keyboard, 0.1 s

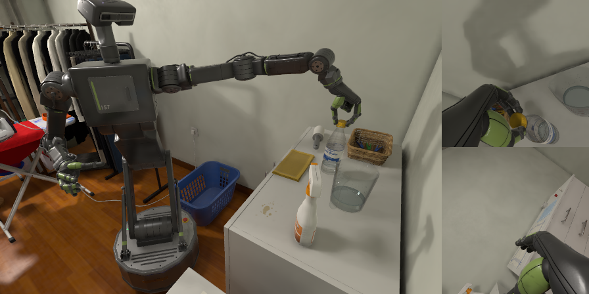R -434 408 580, 98 -13 -16, -18 -12 -98, 96, tips 15 -12 123, 21 105 124, 4 106 125, -13 107 122, -28 105 102. L 416 321 729, -2 100 2, -97 -2 25, 21, tips 16 -29 124, 25 -64 125, 5 -67 125, -10 -43 56, -22 -42 51. Camera 562, -1 49 87, 100 3 0

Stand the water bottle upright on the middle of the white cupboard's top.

L> d5 f6 s1 x15
